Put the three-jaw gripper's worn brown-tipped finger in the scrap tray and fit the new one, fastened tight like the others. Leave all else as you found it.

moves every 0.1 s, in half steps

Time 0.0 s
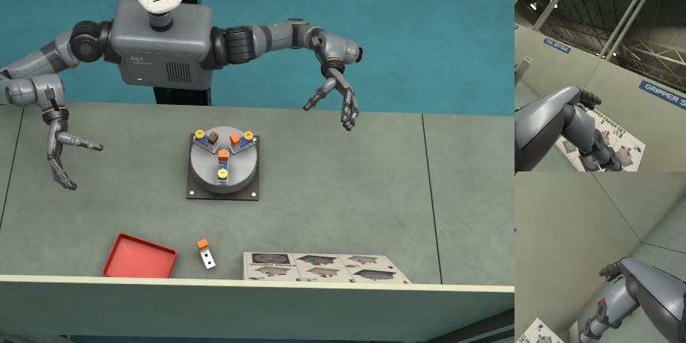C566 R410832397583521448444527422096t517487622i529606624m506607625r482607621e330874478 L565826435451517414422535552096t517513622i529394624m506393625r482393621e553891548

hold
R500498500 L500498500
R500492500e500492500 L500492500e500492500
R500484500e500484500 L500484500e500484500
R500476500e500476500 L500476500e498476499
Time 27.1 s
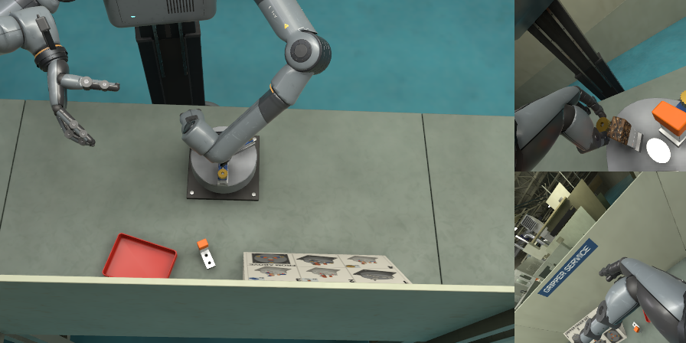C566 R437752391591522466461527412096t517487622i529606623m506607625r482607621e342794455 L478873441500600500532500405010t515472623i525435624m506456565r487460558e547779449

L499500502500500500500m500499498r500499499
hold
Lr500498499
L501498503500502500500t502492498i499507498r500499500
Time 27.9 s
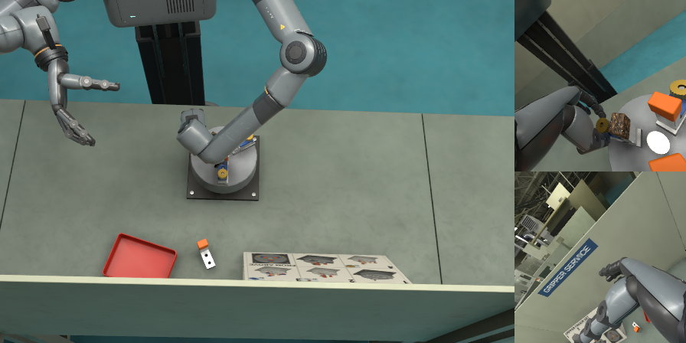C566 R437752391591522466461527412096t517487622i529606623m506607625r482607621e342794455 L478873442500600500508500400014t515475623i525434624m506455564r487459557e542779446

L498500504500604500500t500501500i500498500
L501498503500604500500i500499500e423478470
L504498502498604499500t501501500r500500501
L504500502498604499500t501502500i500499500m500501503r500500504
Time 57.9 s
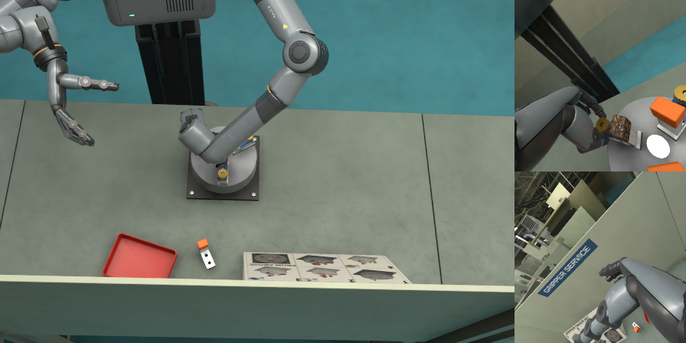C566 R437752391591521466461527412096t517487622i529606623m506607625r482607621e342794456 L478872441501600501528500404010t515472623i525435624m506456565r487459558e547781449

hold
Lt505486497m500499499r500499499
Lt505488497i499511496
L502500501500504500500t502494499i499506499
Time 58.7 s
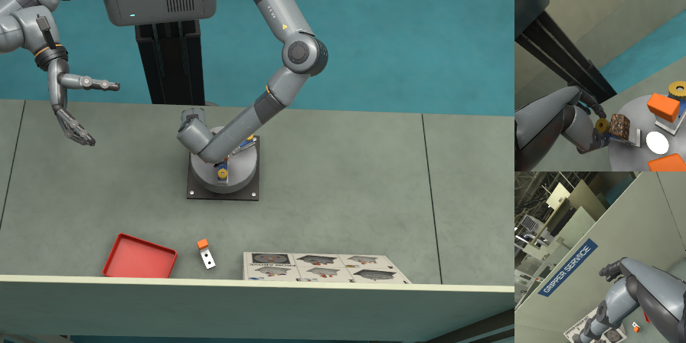C566 R437752391591522466461527412096t517487622i529606623m506607625r482607621e342794456 L478872442500600499508499400014t514475623i525434625m506456564r487459558e543780447

L496498503501602498500t500502500i500497500
L498498504501604498500
L501500503500604500500t501502500m500500501r500500501
L503500504500604500500i500499500m500500505r500501505
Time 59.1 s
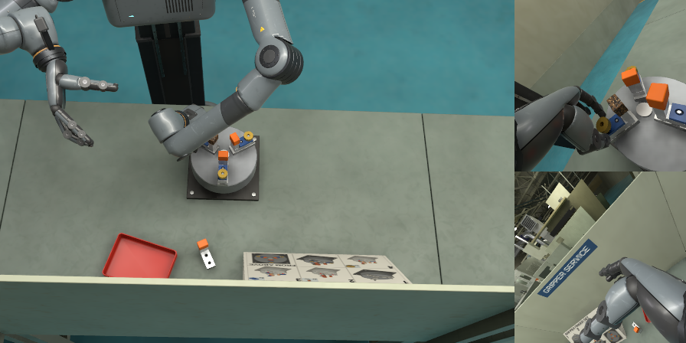C566 R436752391591521466461527412096t517487622i529606623m506607625r482607621e342794455 L478872442499600500437500422017t515476623i526431625m506456565r487459558e528776440

L503498504500604500500t502501500i500499500m500501507r500501506
L502498501501582498500i500499500m500500507r500501506
L500498500499540497500t501501500m500500505r500500504
hold
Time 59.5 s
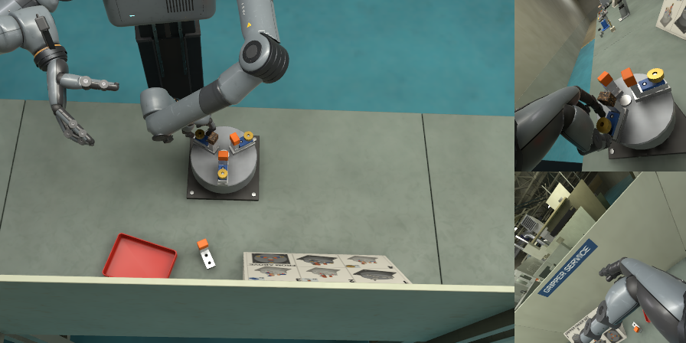C566 R437752391591521466461527412096t517487622i529606623m506607625r482607621e342794455 L478872443500600500405500468018t516477623i526430625m506457573r487460565e520771438

Lm500500502
Lr500500501
Lt500495500i499504500
L499500502500498500500
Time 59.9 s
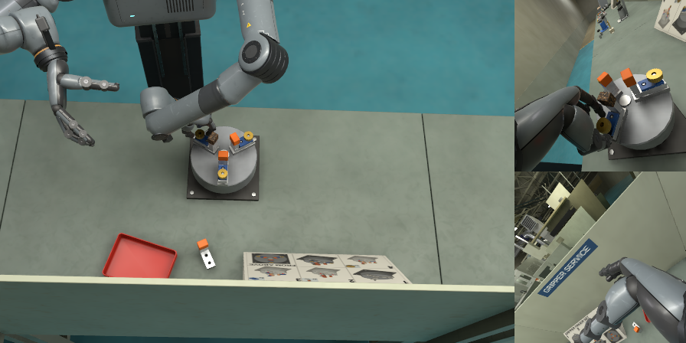C566 R437752391591522466461527412096t517487622i529606623m506607625r482607621e342794455 L479872443500600500405500468017t517477623i526431625m506457575r487460566e520771438

L499500502500496500500i499504500
L500500500t500496500i499505500
L500500500500496500500t501498499i500503499
Lt501492498i499509497m500500498r500499498
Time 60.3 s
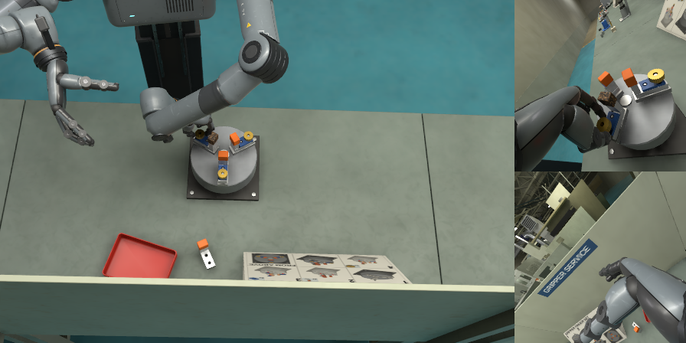C566 R437752391591521466461527412096t517487622i529606623m506607625r482607621e342794455 L478872443500600500406500466012t517473623i525434625m506457575r487460567e520771438

L500500500500476500500t502487496i499514495m500500497r500500497
L498500499500440500500t501486496m500500497r500500497
L498500499500412500500t502486497i499514496m500500497r500500497
L500500500499398502500m500500497r500500497
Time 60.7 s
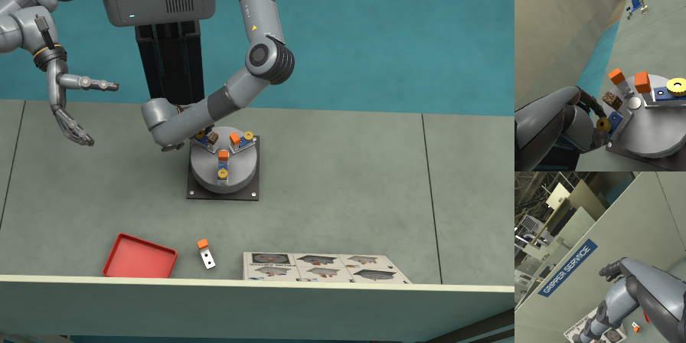C566 R437752391591521466461527412096t517487622i529606623m506607625r482607621e342794455 L478872442501600500426500433010t515472623i525435624m506456571r487460563e525775440

L500500500499394502500m500500497r500500497e563518521
L500500500500394500500t504487497m500500497r500500497
L501500498500394500500
L501500498499394502500t505486496m500500497r500499498
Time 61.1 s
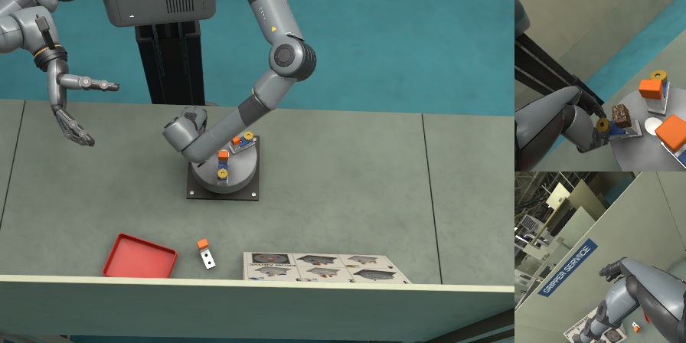C566 R437752391591522466461527412096t517487622i529606623m506607625r482607621e342794455 L478872442501600500485500401010t515472623i525436624m506456568r487460559e539779445

L501500498499418502500
L503500499501460503500
Lm500499498r500499498
L500500500500500500500
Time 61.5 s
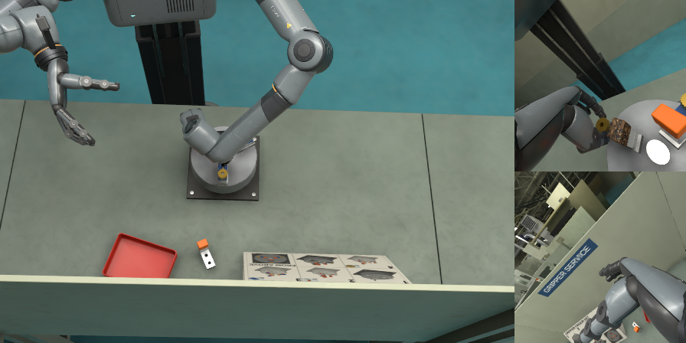C566 R437752391591522466461527412096t517487622i529606623m506607625r482607621e342794455 L478872441500600500533501406010t515472623i525435625m506456565r487458558e548780450

hold
hold
L502500501500506500500t502493499i499507498
L502500501500516500500t499500500i500501500
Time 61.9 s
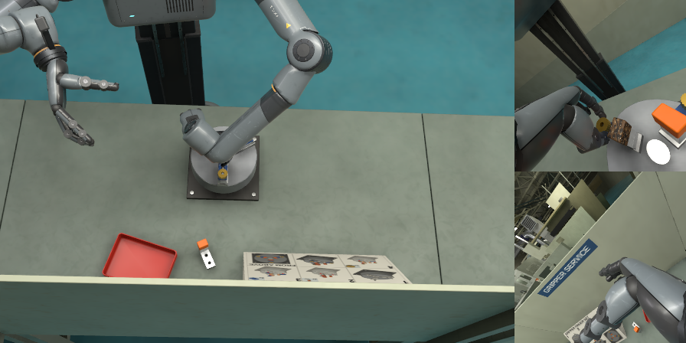C566 R437752391591521466461527412096t517487622i529606623m506607625r482607621e342794455 L478872441500600501531501405011t515472623i525435625m506455564r487458556e548780450

L499500502500548500500t500501500i500499500
L498502504500582500500t500501500i500499500
L498500504500600500500t500501500i500498500
L498500504500606500500t500502500i500497500
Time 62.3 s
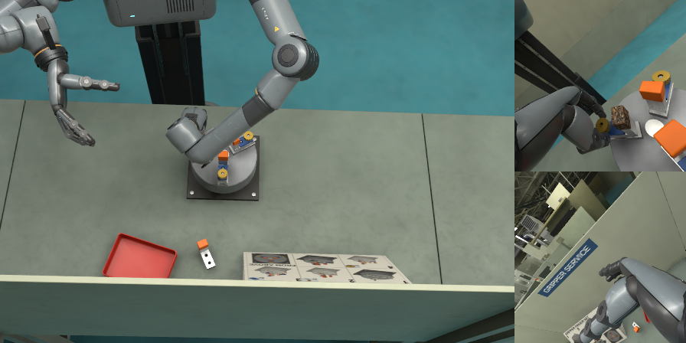C566 R437752391591522466461527412096t517487622i529606623m506607625r482607621e342794455 L478872442500600500481500402014t515475623i525433625m506455564r487458556e537779444

L500498504498606499500t500503500
L503498504498604499500i500498500m500501503r500501503e431470476
L503498504500604500500t501502500m500500506r500501505
L502500501501596498500i500499500m500501507r500501505
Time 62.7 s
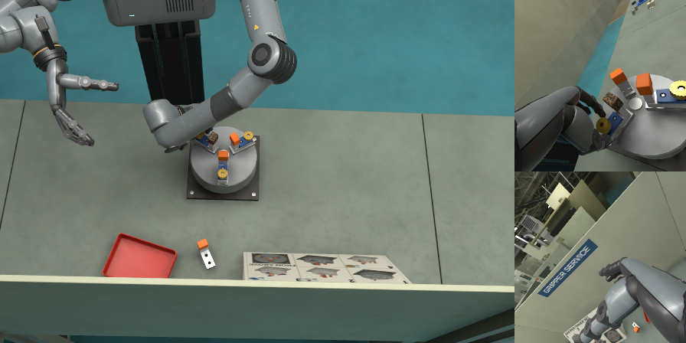C566 R437752391591521466461527412096t517487622i529606623m506607625r482607621e342794456 L478872443499600500417499444018t515477623i526430625m506456567r487459559e524773439

L502500501499560497500t501501500m500500506r500501506
Lt501500500m500500505r500501505
L500500500500504500500r500500504
hold
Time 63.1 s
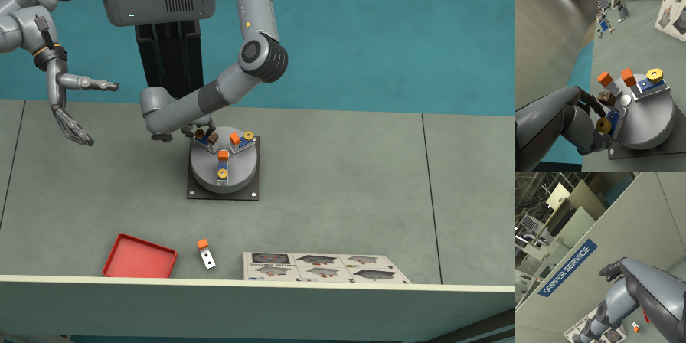C566 R437752391591521466461527412096t517487622i529606623m506607625r482607621e342794456 L478872443500600500405500468019t516478623i526430625m506456574r487460566e520771438

Lm500500501
Lt501498500i500503500
L499500502500498500500t500496500i499505500
Lt500496500
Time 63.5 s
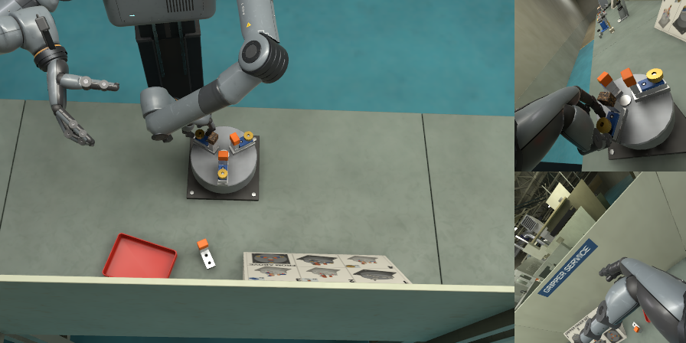C566 R437752391591521466461527412096t517487622i529606623m506607625r482607621e342794456 L478872443500600500405500468015t517476623i525432625m506456575r487460566e520771438

L500500500500496500500t500496500i500505500
Lt500497500i500501500
L500500500500496500500t500499500i500503499
L500500500500490500500t501493498i499509497m500500498r500500499
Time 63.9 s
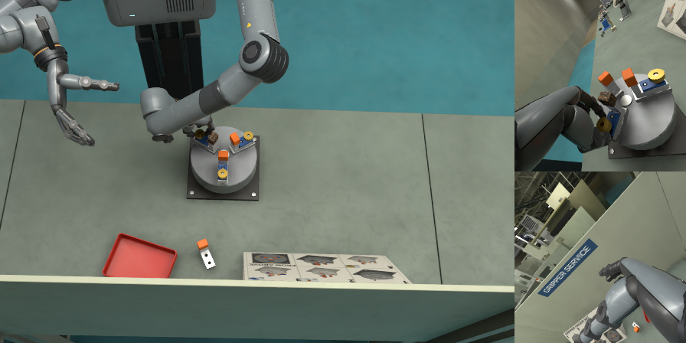C566 R437752391591522466461527412096t517487622i529606623m506607625r482607621e342794456 L478872443500600500406500466013t517474624i525434625m506456575r487460566e520771438

L500500500500458500500t502487497i499515496m500500497r500500497
L498500499500424500500t502485496i499516495m500500497
L498500499500404500500i499516495m500500497r500500497
L499500497499396502500t503485496m500500497r500500497
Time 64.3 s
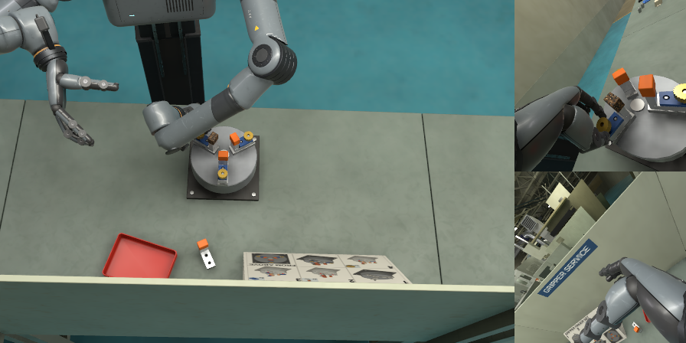C566 R437752391591521466461527412096t517487622i529606623m506607625r482607621e342794456 L478872442501600500433500426010t515472623i525435625m506456571r487459563e527776440

L499500497499396502500m500500497r500500497
L499500497500396500500m500500497r500500497
L501500498500396500500e572508534
L501500498499402502500m500500497r500499497
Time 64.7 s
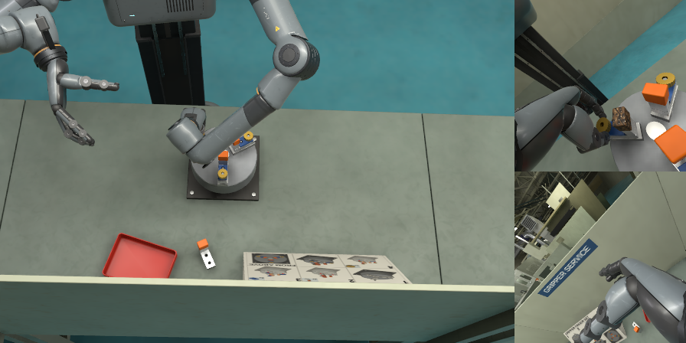C566 R437752391591521466461527412096t517487622i529606623m506607625r482607621e342794455 L478872442501600500505500400010t515472623i525436625m506456568r487459560e542780446

L501500498499438502500
L501500498499478502500m500500497
Lm500499498r500499499
L500500500
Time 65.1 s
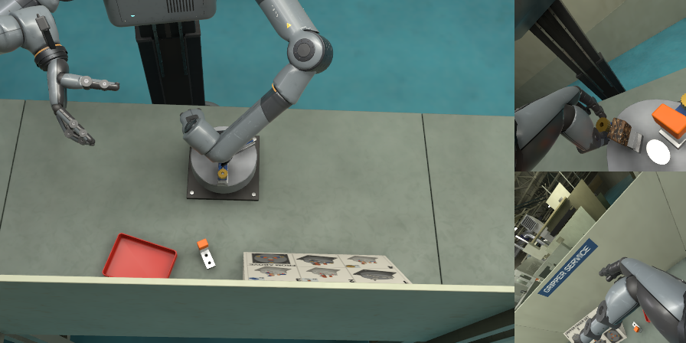C566 R437752391591522466461527412096t517487622i529606623m506607625r482607621e342794455 L478872441500600500533500405010t515472623i525436625m506456564r487458557e548780450

L500500500500502500500t504489497i499512496
L500500500500504500500t501496499i500504499
L502500501500514500500t499500500i500499500m500501501r500501501
L501500503500548500500t499501500i500499500
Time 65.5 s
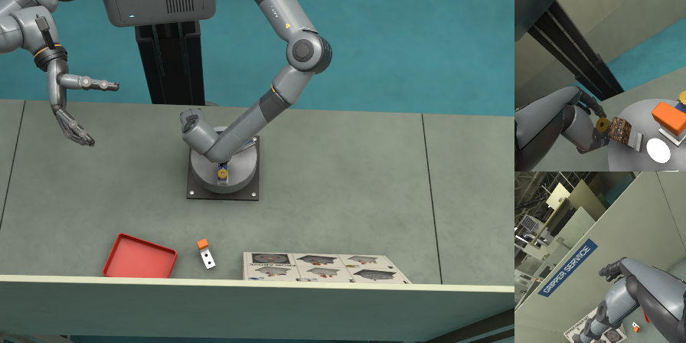C566 R437752391591522466461527412096t517487622i529606623m506607625r482607621e342794455 L478872441500600500528500404012t515473623i525434625m506455564r487458557e547780449

L499500502500584500500t500502500i500498500
L496500503500600500500t500502500i500498500
L498500504500604500500t500504500i500497500
L500498504501606498500t500502500i500497500m500500501r500500501
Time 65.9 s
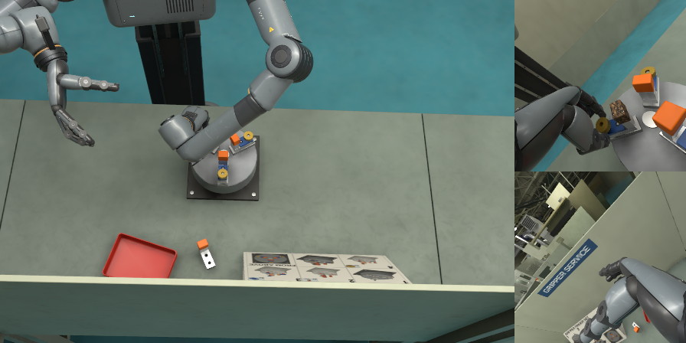C566 R437752391591521466461527412096t517487622i529606623m506607625r482607621e342794455 L478872442499600500462500408016t514476623i525432625m506456565r487459558e534778443

L502498505499604497500t501502500m500500505r500501505
L503500504498604499500t502501500m500500506r500501505
L504500502500598500500m500500506r500501506
L502498501501562498500m500500505r500500504
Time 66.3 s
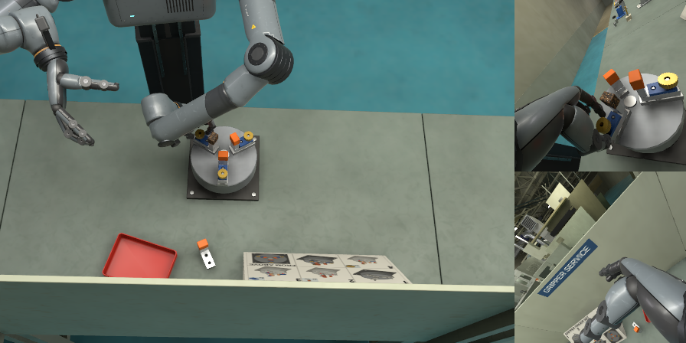C566 R437752391591521466461527412096t517487622i529606623m506607625r482607621e342794455 L478872443499600500409499459019t516478623i526430625m506456571r487460563e522773439

Lm500500504r500500503
hold
Lr500500501
Lt501498501i500504500
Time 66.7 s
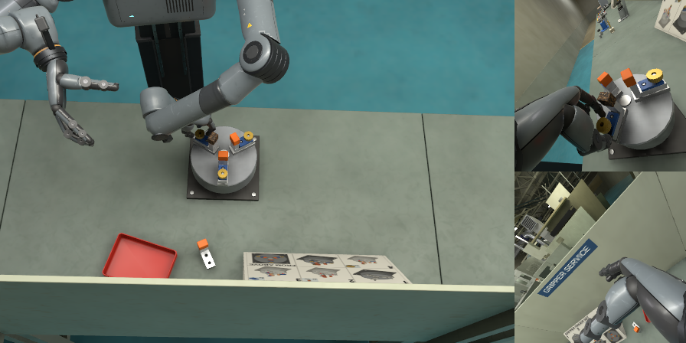C566 R437752391591521466461527412096t517487622i529606623m506607625r482607621e342794455 L478872443500600500405500468019t516478623i526430625m506456575r487460566e521772438

Lt501496501i500506500
L499500502500498500500t500495500i499506500
Lt500494500i499506500
L500500500500496500500t500499499i500503499
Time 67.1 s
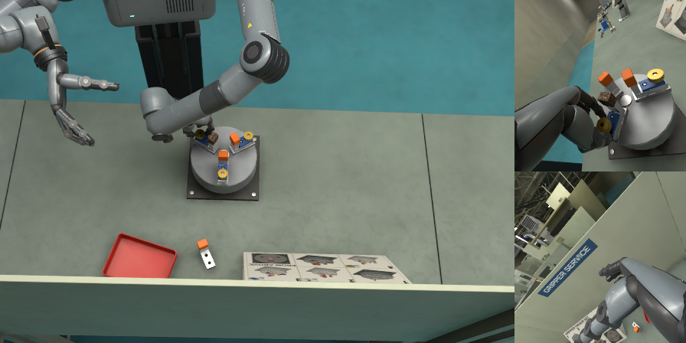C566 R437752391591521466461527412096t517487622i529606623m506607625r482607621e342794455 L478872443500600500406500467013t517475624i525434626m506456575r487460567e521772438

Lt501494498i500508497m500500499r500500499
L500500500500490500500t501488497i499514495m500500497r500500497
L497500501500458500500t502484496i499516495e516510504
L497500501500424500500m500500497r500500497
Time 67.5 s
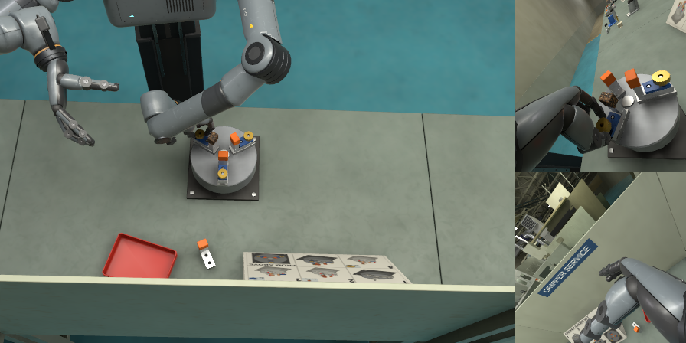C566 R437752391591522466461527412096t517487622i529606623m506607625r482607621e342794455 L478872443500600500411500453011t516473623i525436625m506456572r487460564e522773439

L497500501499404502500m500500497r500500497
L498500499499396502500m500500497r500500497
L499500497500394500500i499516494m500500497r500500497
L499500497500394500500
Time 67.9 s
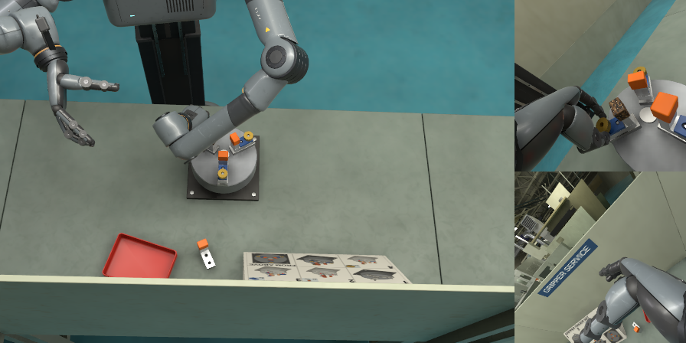C566 R437752391591522466461527412096t517487622i529606623m506607625r482607621e342794456 L478872442500600500467500406011t515473623i525436625m506456569r487460560e534779443

L499500497500396500500m500500497r500499497
L499500497499402502500e573506541
L501500498499440502500t504485496i499515495m500500497
Lm500499498r500499499
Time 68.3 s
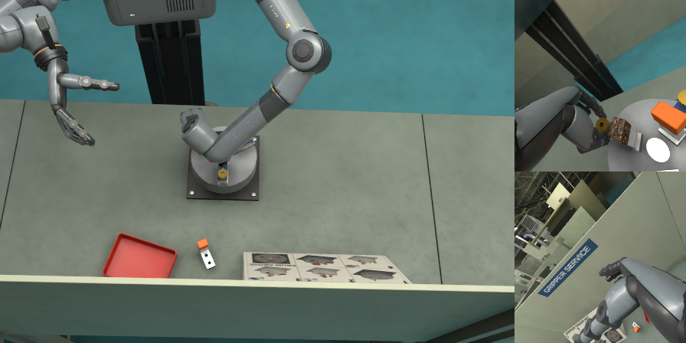C566 R437752391591521466461527412096t517487622i529606623m506607625r482607621e342794456 L478872442500600500531500405010t515473623i525436625m506456565r487459558e548780450

L498500499500498500500
hold
hold
L500500500500504500500t503489497i499512496
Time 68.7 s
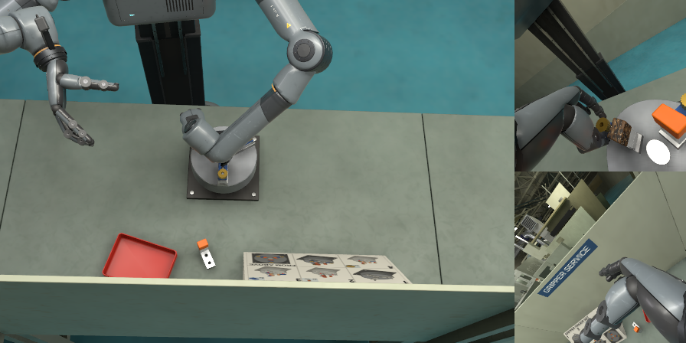C566 R437752391591521466461527412096t517487622i529606623m506607625r482607621e342794456 L478872441500600500532500405011t516473623i525436625m506455564r487458557e548781450

L500500500500514500500t501496499i500504499
L499500502500550500500t500501500i500499500
L499500502500584500500t500501500i500499500
L498500504500600500500t499501500i500498500
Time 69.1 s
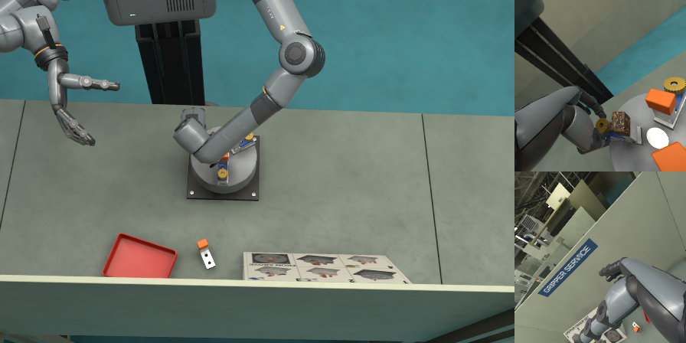C566 R437752391591522466461527412096t517487622i529606623m506607625r482607621e342794456 L478872442500600500499500400014t516475623i525434625m506455564r487458557e541780446

L498498504500604500500t499502500i500498500
L501498503501604498500t499503500i500497500
L503498504499604497500t500502500
L504500502498606499500m500500501r500500501e440466481
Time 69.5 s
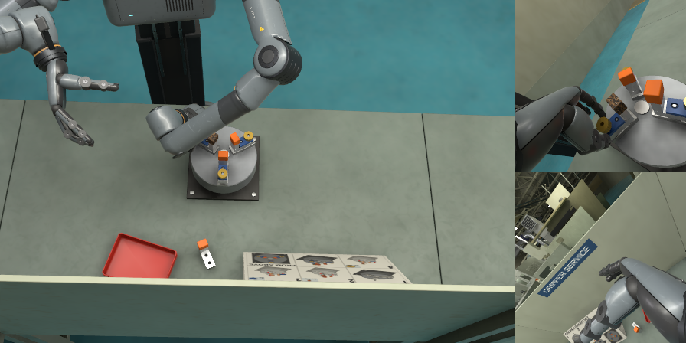C566 R437752391591521466461527412096t517487622i529606623m506607625r482607621e342794456 L478872443500600500430500428018t515477623i526431625m506455564r487458557e527776440

L502500501500598500500t501501500i500499500m500501505r500501505
L502500501501562498500i500499500m500500506r500501505
Lt501501500m500500506r500501506
Lm500500506r500501505
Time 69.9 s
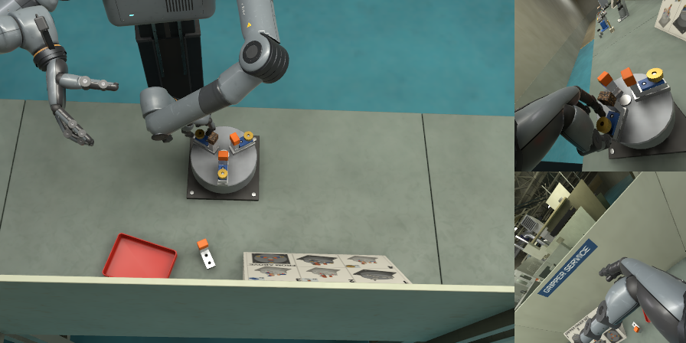C566 R436752391591521466461527412096t517487622i529606623m506607625r482607621e342794456 L478872443500600500405500468019t516478623i526430625m506456570r487459563e520771438

Lt501500500
Lt501498500i500503500m500500503r500500502
Lt501496500i500505500
L499498502500498500500t500496500i499505500
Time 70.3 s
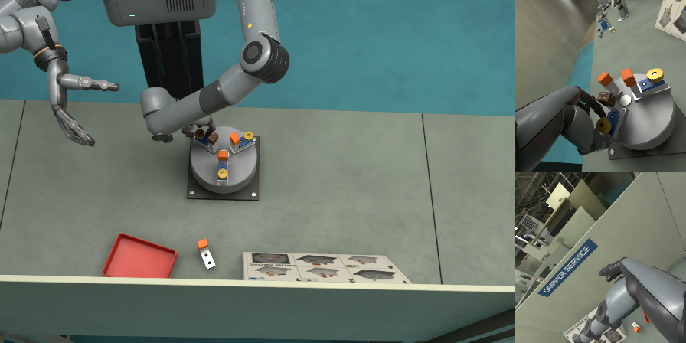C566 R437752391591522466461527412096t517487622i529606623m506607625r482607621e342794456 L479872443500600500405500468016t517476623i525432625m506456575r487460566e520772438

Lt500496500i499505500
L500500500500498500500i500501500
L500500500500496500500i499505499
L500500500500490500500t501492498i499511496m500500497r500500498
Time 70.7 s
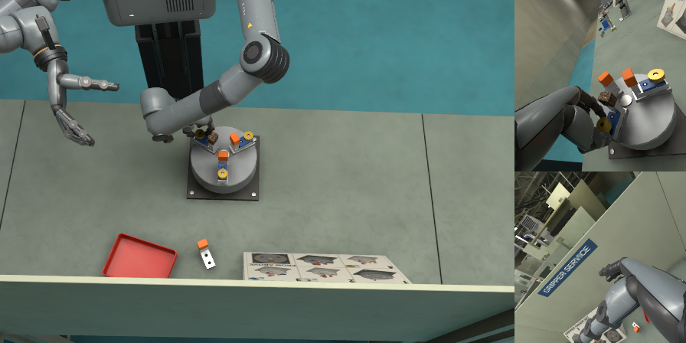C566 R437752391591522466461527412096t517487622i529606623m506607625r482607621e342794456 L478872443500600500406500466013t517474623i525434625m506456575r487460566e521772438

L498500499500458500500t502486496i499516494r500500497
L498500499500422500500t502486496m500500497r500500497
L498500499500404500500t503486497i499516495m500500497r500500497
L498500499499396502500m500500497r500500497
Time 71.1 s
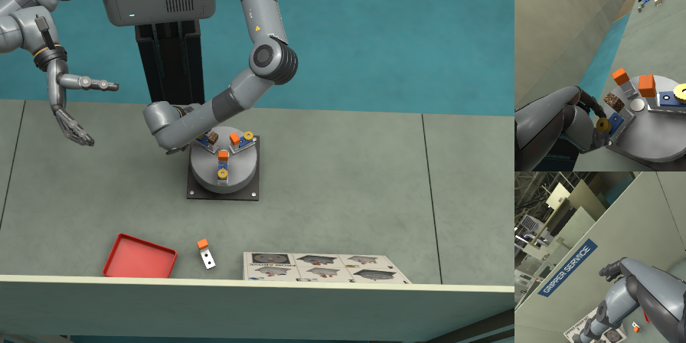C566 R437752391591521466461527412096t517487622i529606623m506607625r482607621e342794456 L478872442500600500433501426011t515473623i525436624m506456571r487459563e527776440

L498500499499394502500m500500497r500500497
L499500497500396500500m500500497r500500497e570516531
L501500498500396500500
L501500498500404500500t504486496m500500497r500499498
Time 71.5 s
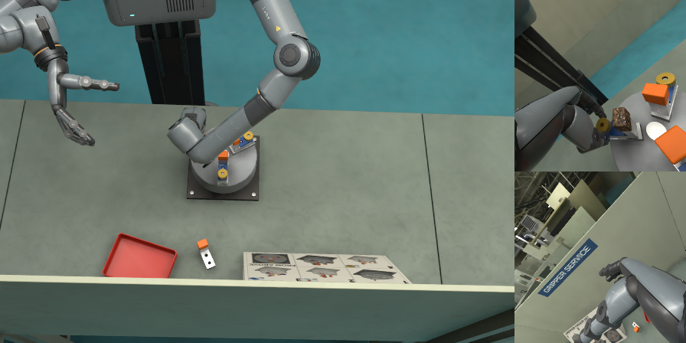C566 R437752391591521466461527412096t517487622i529606623m506607625r482607621e342794456 L478872442500600500505500400011t515473623i525436625m506456567r487459559e542780447

L501500498500438500500
L501500498499478502500m500500497r500499498
hold
hold
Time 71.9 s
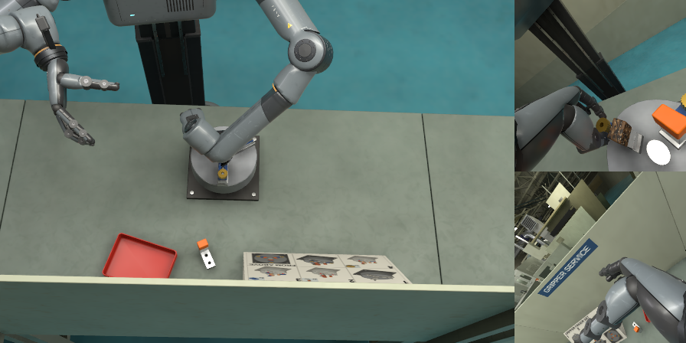C566 R437752391591521466461527412096t517487622i529606623m506607625r482607621e342794456 L478872442500600500532500405010t515473623i525436625m506456564r487458557e548781451

L500500500500504500500t503493499i500508498
L500500500500514500500t499500500i500501500m500500501r500500501
L502500501500548500500t500501500i500499500
L501500503500584500500t500501500i500499500
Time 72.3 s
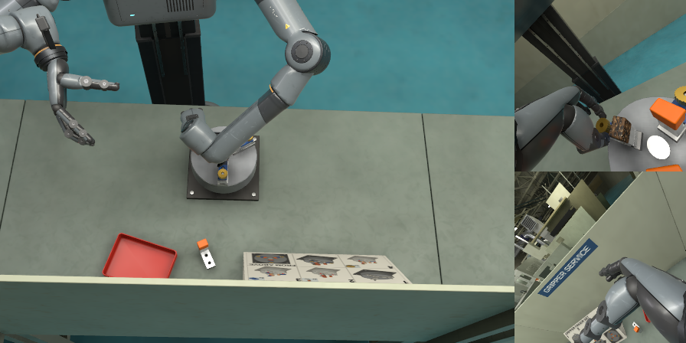C566 R437752391591522466461527412096t517487622i529606623m506607625r482607621e342794456 L478872442500600500517500401013t514474623i525434625m506456564r487458557e545781449

L498500504500602500500t500502500i500498500e424484459
L496500503501604498500t500502500i500497500
L498500504499604497500t500503500i500497500
L500498504498604499500t500502500
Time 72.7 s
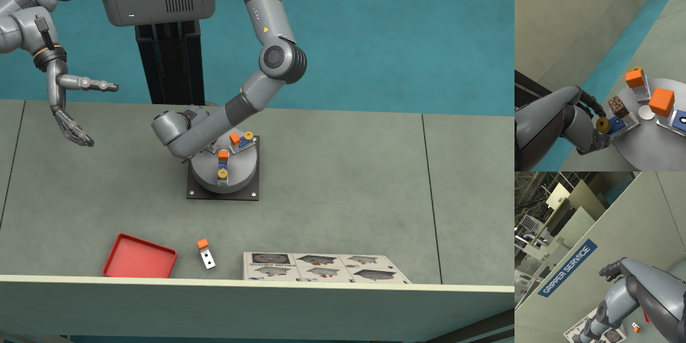C566 R436752391591521466461527412096t517487622i529606623m506607625r482607621e342794456 L478872442500600500445500417017t514477623i525431625m506456565r487458558e530777441

L504498504500604500500i500498500m500500503r500501502
L504498502501598498500t501500500m500500506r500501505
L502500501499562497500t502500500m500500506r500501505
Lm500500506r500501506
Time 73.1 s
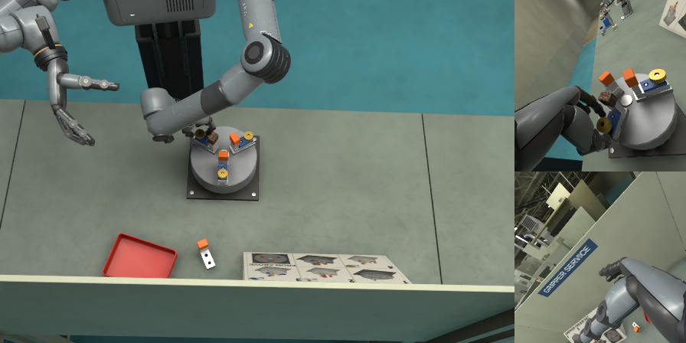C566 R437752391591521466461527412096t517487622i529606623m506607625r482607621e342794456 L478872443500600500406500467018t515478623i526430625m506456570r487459562e521772439

L500500500500502500500m500500504
Lm500500503r500500503
Lt501498501i500504500
Lt500496501i499506500m500500501
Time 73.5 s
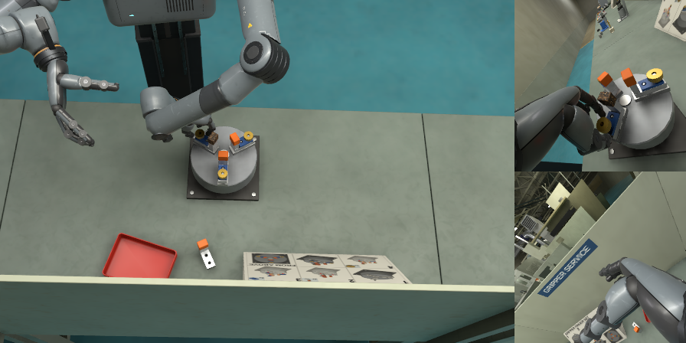C566 R437752391591522466461527412096t517487622i529606623m506607625r482607621e342794456 L478872443500600500405500468018t516477623i526430625m506456574r487460566e521772438

L500500500500498500500t500495500i499506500
L500500500500496500500t500494500i499506500
Lt501499499i500503499
L500500500500498500500t501494498i499508497m500500499r500500499
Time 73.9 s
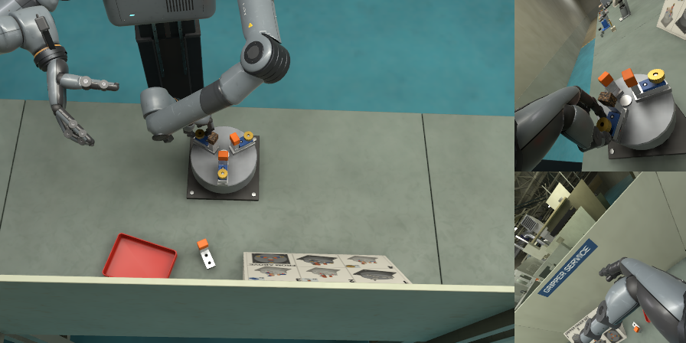C566 R437752391591521466461527412096t517487622i529606623m506607625r482607621e342794456 L478872443500600500406500466012t516474624i525434626m506456575r487460566e521772439

L500500500500490500500t501488497i499513496m500500497r500500497
L498498499500458500500t502483496i499517495
L498496499500422500500i499516495m500500497r500500497
L497496501500402500500m500500497r500500497
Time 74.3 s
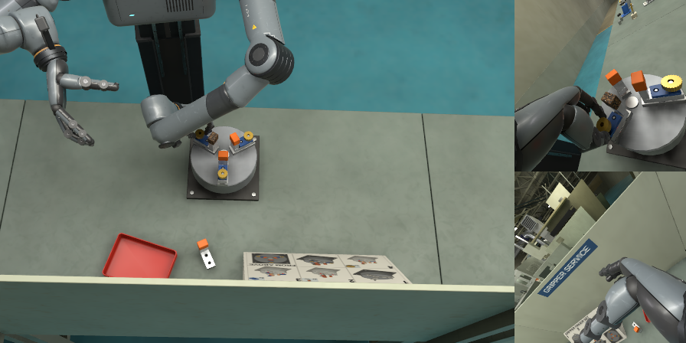C566 R437752391591521466461527412096t517487622i529606623m506607625r482607621e342794456 L478872442500600500420500440010t515472623i525435625m506456572r487460563e525775440

L498496499500396500500i499517494m500500497r500500497e560518519
L498496499499396502500m500500497r500500497
L500496500499394502500
L501494498500394500500m500500497r500499497
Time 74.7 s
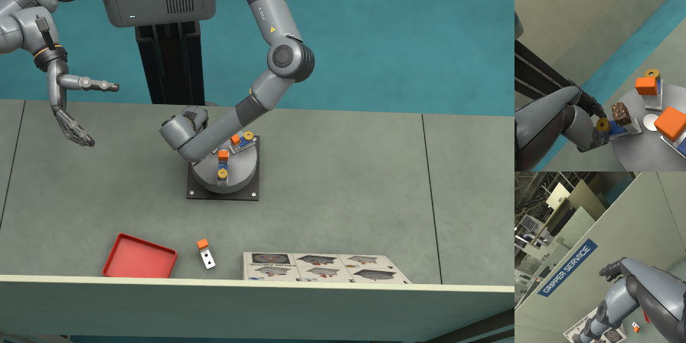C566 R437752391591522466461527412096t517487622i529606623m506607625r482607621e342794455 L478872442500600500486500401010t515472623i525436625m506456568r487460560e539779445

L501494498500404500500
L501494498499438502500t505485496m500500497
Lr500499499
hold
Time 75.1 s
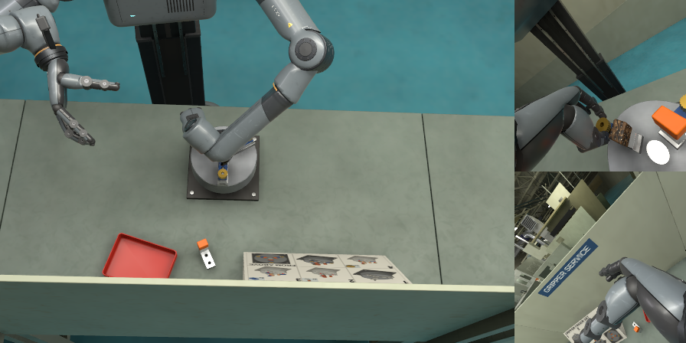C566 R437752391591522466461527412096t517487622i529606623m506607625r482607621e342794455 L478871441500600500532500405010t515472624i525436625m506456565r487458557e549780451

hold
L500490500500500500500
L499480502
L501472503
